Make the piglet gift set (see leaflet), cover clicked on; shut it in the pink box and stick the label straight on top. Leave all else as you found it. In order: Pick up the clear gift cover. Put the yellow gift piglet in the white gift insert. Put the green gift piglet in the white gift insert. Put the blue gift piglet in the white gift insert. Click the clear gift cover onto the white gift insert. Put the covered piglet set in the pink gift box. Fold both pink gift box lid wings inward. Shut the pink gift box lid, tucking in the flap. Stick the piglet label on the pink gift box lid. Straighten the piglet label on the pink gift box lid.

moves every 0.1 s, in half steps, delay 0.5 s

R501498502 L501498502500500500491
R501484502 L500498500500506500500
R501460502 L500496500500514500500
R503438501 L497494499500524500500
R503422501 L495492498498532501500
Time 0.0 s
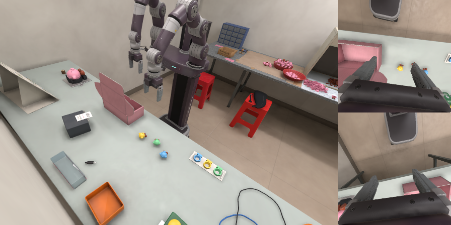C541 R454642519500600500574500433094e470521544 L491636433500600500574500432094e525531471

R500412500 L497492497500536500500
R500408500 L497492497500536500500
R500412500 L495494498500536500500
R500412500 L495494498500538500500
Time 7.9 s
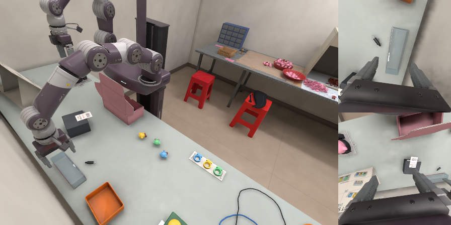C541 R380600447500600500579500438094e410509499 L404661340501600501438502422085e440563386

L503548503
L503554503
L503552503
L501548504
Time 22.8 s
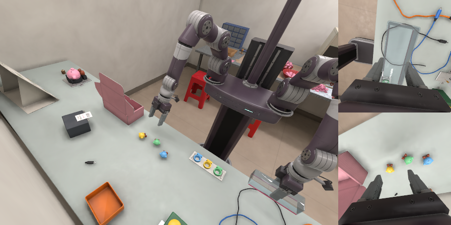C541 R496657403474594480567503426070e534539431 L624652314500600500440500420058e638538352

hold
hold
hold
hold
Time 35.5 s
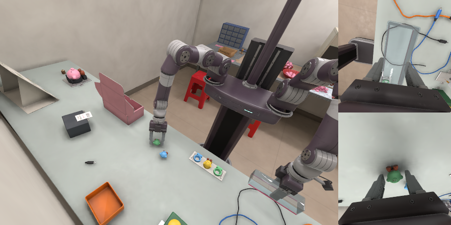C541 R502683386498590456600500496056e519565422 L624652314500600500440500420058e638537352

R501498502500500500497
R501498502
R501498502500500500497
R503498501
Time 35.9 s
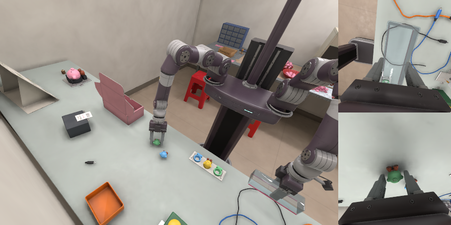C541 R502683386498590457600500496050e519565422 L624652314500600500440500420058e638537352

R503498501500500500497
R503498501500500500497
R501498502500500500497
hold
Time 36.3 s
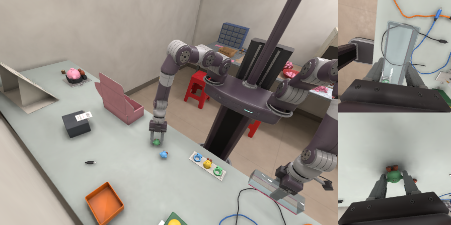C541 R502683386498590457600500496043e519565422 L624652314500600500440500420058e638537352

hold
R501476504
R502448506
R507424506
R518416501502502499500
R544438487511506500500
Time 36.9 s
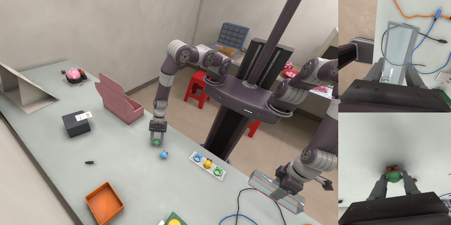C541 R502683386499590457600500496043e519565422 L624652314500600500440500420058e638537352

R568466471517510500500
R581484461518512501500
R585492459519514503500
R588494460519512503500
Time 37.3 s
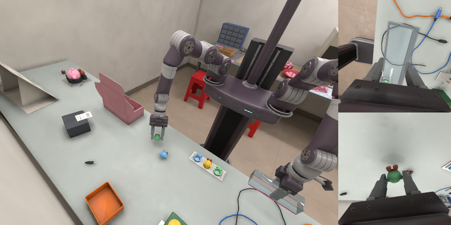C541 R503671387498590457600500496043e522556424 L624652314500600500440500420058e638537352

R584494462515512505500
R573496468512510504500
R563498475510508503500
R559500476507508501500
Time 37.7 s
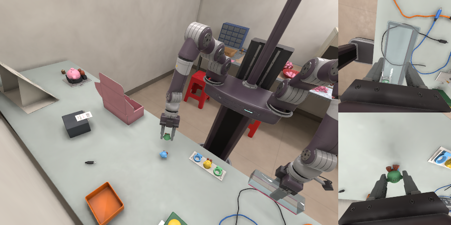C541 R520664379493595470599503486043e539544414 L624652314500600500440500420058e638538352

R570498470507512501500
R581496465507516501500
R588496460506518500500
R589494458507520495500
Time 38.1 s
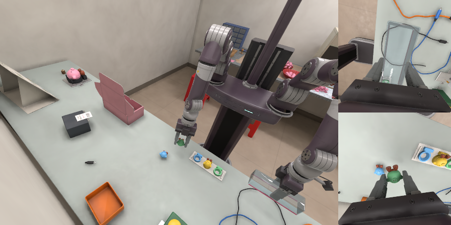C541 R535663371488597480597508479043e552542407 L624652314500600500440500420058e638537352

R587494459506524493500
R587494459504526490500
R585494459503526486500
R581494461502526484500
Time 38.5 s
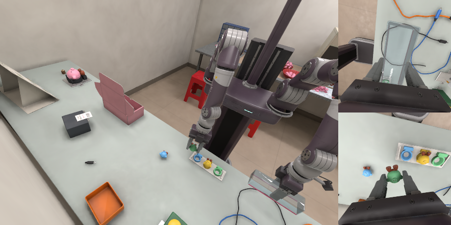C541 R553662362485598488594511468043e569543399 L624652314500600500440500420058e638537352

R565496469503520486500
R545496478502514488500
R522498489499508492500
R506498498
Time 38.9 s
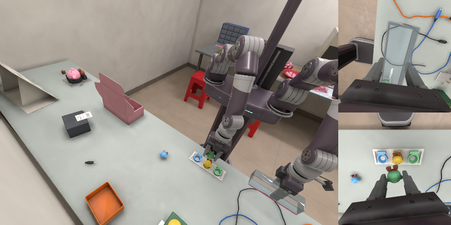C541 R573661353490599495587506450043e581546395 L624652314500600500440500420058e638538352

hold
hold
hold
hold
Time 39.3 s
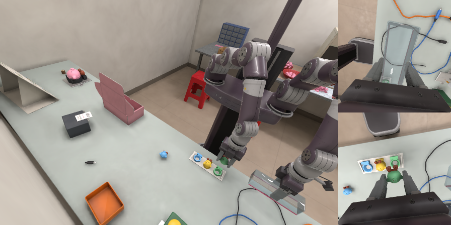C541 R584660348497600497580501440043e585549393 L624652314500600500440500420058e638537352

R496498501
hold
hold
hold
R500520504
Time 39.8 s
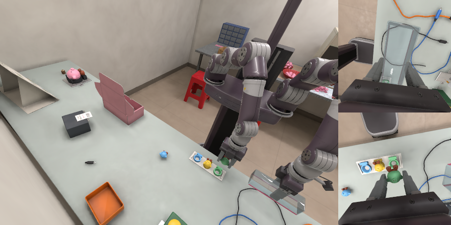C541 R584660348498600497580500440043e585549394 L624652314500600500440500420058e638537352

R500542504
R500556504
R500560504
R500554504
R500542504
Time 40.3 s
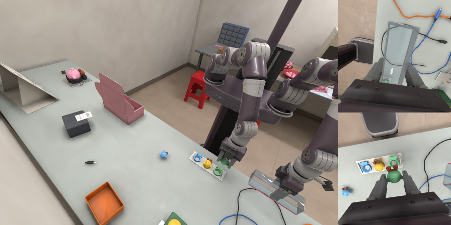C541 R584661348498600497580500440043e584550393 L624652314500600500440500420058e638537352

R501534502
R501530502500500500505
R499518503
hold
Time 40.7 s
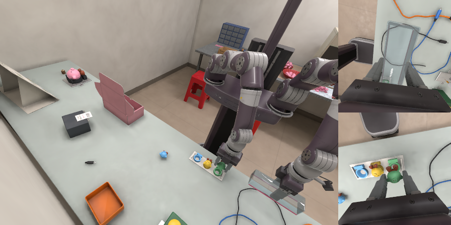C541 R584674348497600497580500440043e584560388 L624652314500600500440500420058e638537352

hold
hold
hold
hold
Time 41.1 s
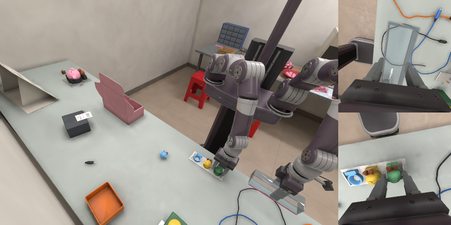C541 R584682348497600498580501440048e584565387 L624652314500600500440500420058e638537352

R501474502
R501446502
R498422505
R490412506498498501522
R458438519496492506500
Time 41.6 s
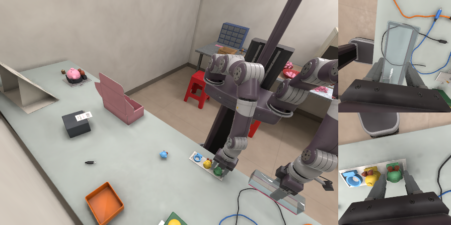C541 R584682348497600497580500440048e584565387 L624652314500600500440500420058e638537352

R423472533493484509500
R407492542491482510500
R405500543490482508500
R407502542490484508500
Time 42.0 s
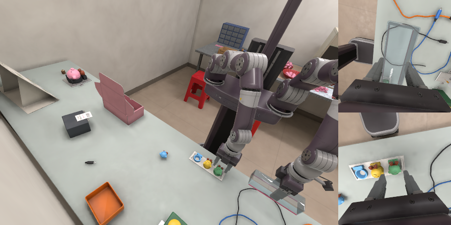C541 R583669348497600497581500441048e584557390 L624652314500600500440500420058e638537352

R405500543489484509500
R405500543488486507500
R404500541484488504500
R404500541483490505500
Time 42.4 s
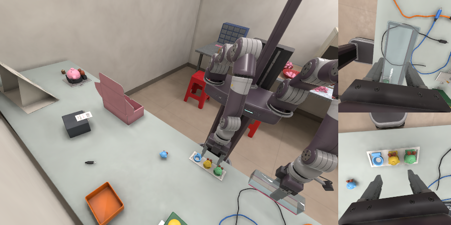C541 R567664355492599490587501450070e577547395 L624652314500600500440500420058e638538352

R406500540483492507500
R406500540481494507500
R411498536481494507500
R428498529483496507500
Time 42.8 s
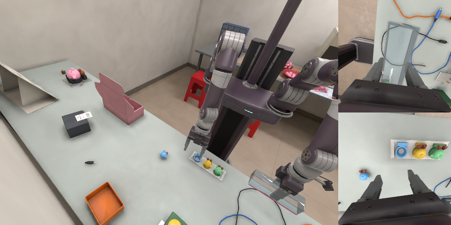C541 R546664363490597480592501460070e563545400 L624652314500600500440500420058e638538352

R448500521489496504500
R472498511495498504500
hold
hold
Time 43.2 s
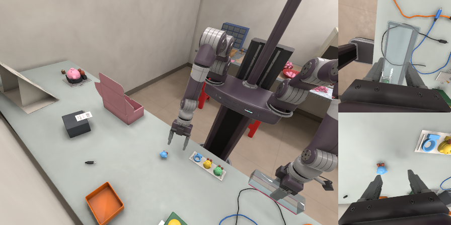C541 R526665371488593466594500466070e548546410 L624652314500600500440500420058e638538352

hold
R496516495500506500497
R492534486498514501500
R490544480498516501497
